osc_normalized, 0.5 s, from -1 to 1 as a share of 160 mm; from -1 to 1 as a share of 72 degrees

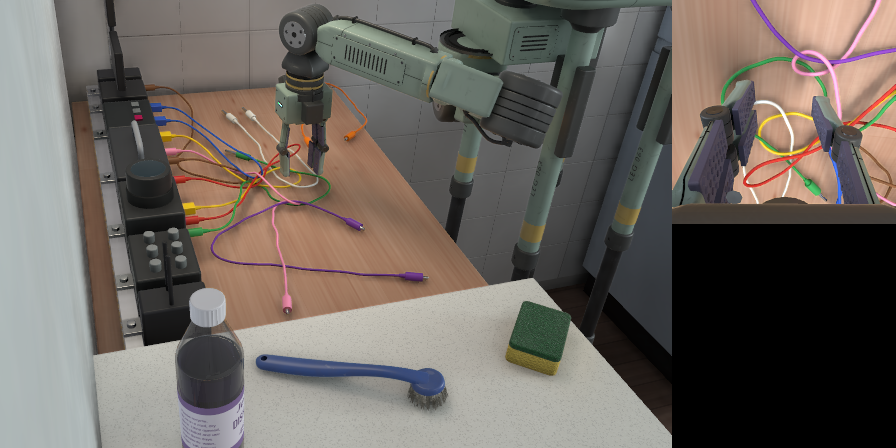R 572 54 73, 0 -1 -100, 99 12 0, 47. Base. Camera 930 1130 714, -31 -77 -56, -94 33 7

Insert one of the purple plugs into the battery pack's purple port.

[-0.314, 0.544, -0.009, 0.004, -0.001, 0.318, 0.22, 0.000, 0.000, 0.000]
